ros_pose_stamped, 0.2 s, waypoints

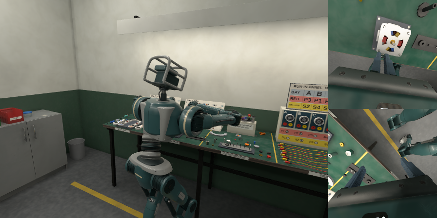R 319 -40 127, 2 0 -100, -97 26 -2, 100. L 386 223 117, 3 -1 -100, 25 -97 2, 10. Base. Camera -785 -731 611, 72 65 -23, 67 -74 2
right_pose: {position: {x: 0.3190, y: -0.0404, z: 0.1268}, orientation: {x: -0.610, y: 0.792, z: -0.007, w: 0.006}}
right_gripper: {position: 0.0996}
left_pose: {position: {x: 0.3858, y: 0.2230, z: 0.1168}, orientation: {x: 0.992, y: 0.128, z: 0.013, w: 0.008}}
left_gripper: {position: 0.0102}
base: {forward: 0.0000, left: 0.0000, turn_left: 0.000}

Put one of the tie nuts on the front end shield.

right_pose: {position: {x: 0.3192, y: -0.0406, z: 0.1267}, orientation: {x: -0.610, y: 0.792, z: -0.007, w: 0.006}}
left_pose: {position: {x: 0.3860, y: 0.2245, z: 0.1090}, orientation: {x: 0.992, y: 0.126, z: 0.013, w: 0.007}}
left_gripper: {position: 0.0000}
base: {forward: 0.0001, left: 0.0000, turn_left: 0.000}
